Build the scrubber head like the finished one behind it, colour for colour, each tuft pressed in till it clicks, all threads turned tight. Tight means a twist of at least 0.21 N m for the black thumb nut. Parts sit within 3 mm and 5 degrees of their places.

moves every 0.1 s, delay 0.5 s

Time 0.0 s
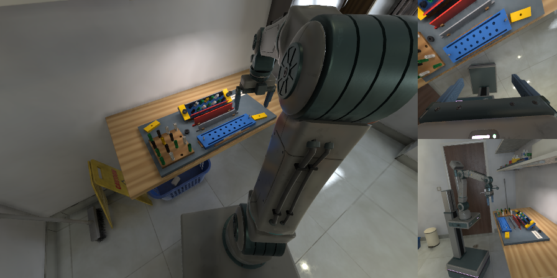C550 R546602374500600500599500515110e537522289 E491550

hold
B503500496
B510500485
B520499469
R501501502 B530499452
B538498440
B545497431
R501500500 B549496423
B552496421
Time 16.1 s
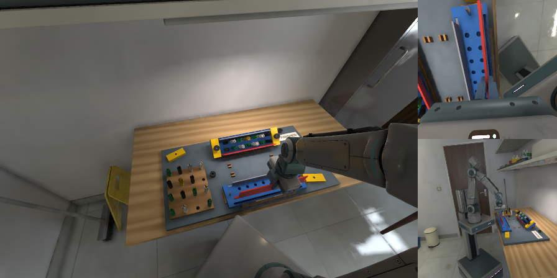C550 R565646308503600500523500403004e558522249 E540550

hold
R500500500
hold
hold
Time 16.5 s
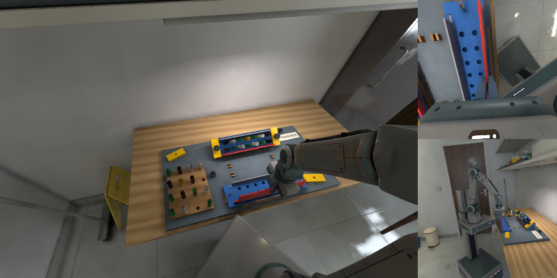C550 R565649307503600500522500403004e558522251 E540550

R501502500
R502504500500499499500
R502505500
R501505500
R498504499
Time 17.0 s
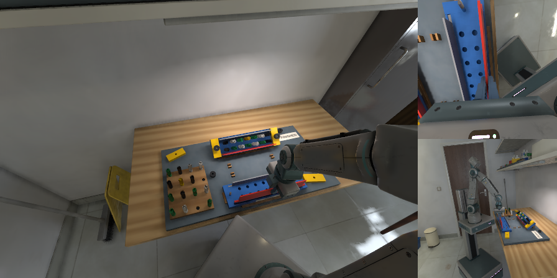C550 R565649307503600500522500403004e558522251 E540550

R496503499
R496503499500500502500
R499505500
R500508500500500503500
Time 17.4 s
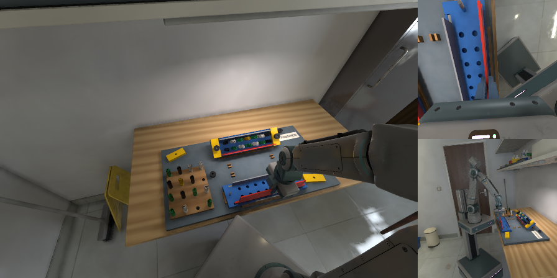C550 R565651307503600500523499403004e559523253 E540550

R501509500
R501506500
hold
R500501500
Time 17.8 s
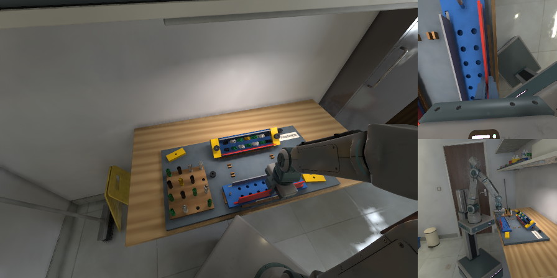C550 R564652307502600500523500403004e559523254 E540550

hold
hold
R500500500
hold
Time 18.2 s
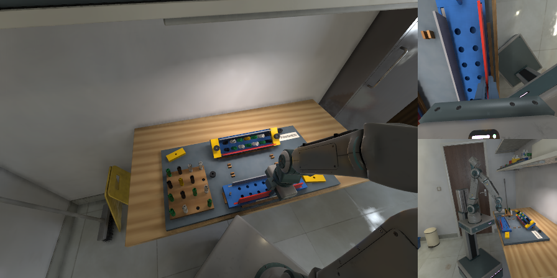C550 R565655307500600500523500403004e560523257 E540550

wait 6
R500500500500500500512
hold
hold
hold
hold
hold
R500499500
R500497500
R500492500
R500485500
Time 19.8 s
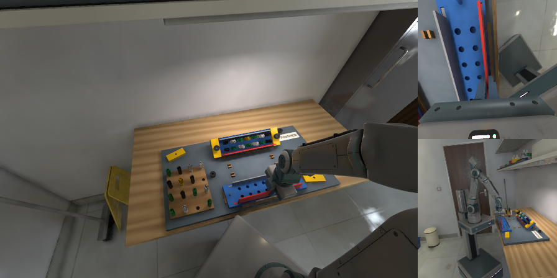C550 R564655307500600500523500403016e560524257 E540550

R500479500500500501500
R500477500
R502479500499497500500
R507484502500488500500
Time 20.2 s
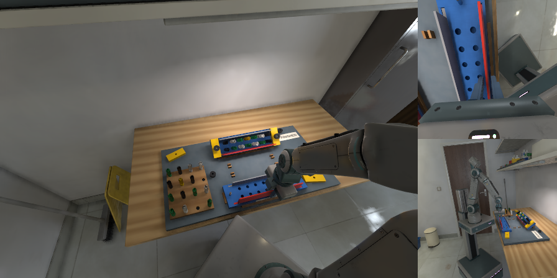C550 R564654307500600500523500403016e560523255 E540550

R514490505500478500500
R522494507500470500500
R528497510500465500500
R532499511500460500500
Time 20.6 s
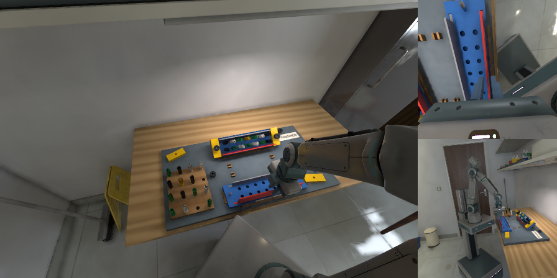C550 R565644307500600500526500403016e558521248 E540550

R533501511500457500532
R533502511500453500500
R533502511500451499500
R533502512500449499500
